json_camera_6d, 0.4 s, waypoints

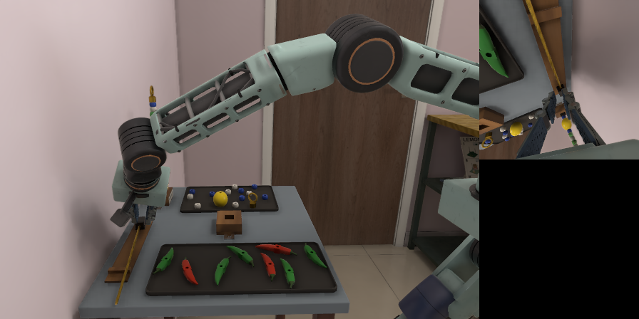R -220 127 754, -24 53 81, -97 -15 -18, 17. Camera 1170, 0 -95 -30
{"arm": {"position": [-0.220, 0.127, 0.754], "rotation": [-0.029, 0.832, -0.554, -0.971, -0.155, -0.181], "gripper": 0.017}}

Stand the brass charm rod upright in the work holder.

{"arm": {"position": [-0.233, 0.156, 0.764], "rotation": [-0.023, 0.832, -0.555, -0.971, -0.151, -0.186], "gripper": 0.017}}
